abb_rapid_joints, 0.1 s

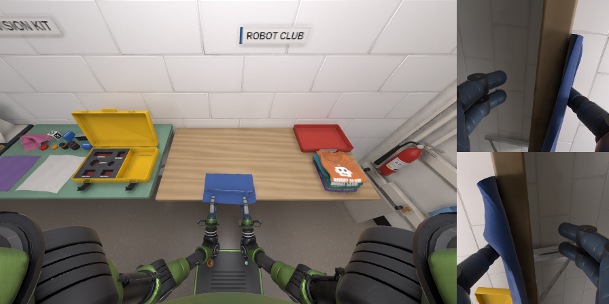R joints -45 -10 50 -146 -90 -25, 423 -91 -24, 99 7 -14, -14 -2 -99, 55, tips 0 -37 146, 12 36 147, -12 36 146. L joints -48 -8 47 -142 -93 -28, 428 87 -26, 99 -2 -13, 13 -1 99, 57, tips 0 37 146, 12 -36 146, -12 -36 147. Torso joints 657. Base. Head 0 52. Camera 107 0 856, 61 0 -79, 0 -100 0
T_ROB_R: MoveAbsJ [-45.3,-10.4,50.1,-146.4,-90.1,-25.2], vmax, fine, tool0;
T_ROB_R: g_MoveTo 55.4;
T_ROB_R: Set_thumb [0.0,-37.0,145.6];
T_ROB_R: Set_index [11.5,35.5,147.0];
T_ROB_R: Set_middle [-11.5,35.5,146.3];
T_ROB_L: MoveAbsJ [-47.9,-7.8,47.0,-142.2,-92.7,-27.8], vmax, fine, tool0;
T_ROB_L: g_MoveTo 56.6;
T_ROB_L: Set_thumb [0.0,37.5,145.7];
T_ROB_L: Set_index [11.5,-36.1,146.4];
T_ROB_L: Set_middle [-11.5,-36.3,146.7];
Set_torso [656.8];
Set_base [0.0,0.0,0.0];
Set_head [0.1,52.0];

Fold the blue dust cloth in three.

T_ROB_R: MoveAbsJ [-45.6,-10.5,50.1,-146.1,-90.2,-25.3], vmax, fine, tool0;
T_ROB_R: g_MoveTo 55.8;
T_ROB_R: Set_thumb [0.0,-37.2,145.6];
T_ROB_R: Set_index [11.5,35.8,147.0];
T_ROB_R: Set_middle [-11.5,35.8,146.3];
T_ROB_L: MoveAbsJ [-48.2,-7.8,46.9,-141.9,-93.0,-27.9], vmax, fine, tool0;
T_ROB_L: g_MoveTo 56.4;
T_ROB_L: Set_thumb [0.0,37.3,145.7];
T_ROB_L: Set_index [11.5,-36.2,147.1];
T_ROB_L: Set_middle [-11.5,-36.2,147.0];
Set_base [-0.1,0.0,0.0];
Set_head [0.1,52.1];
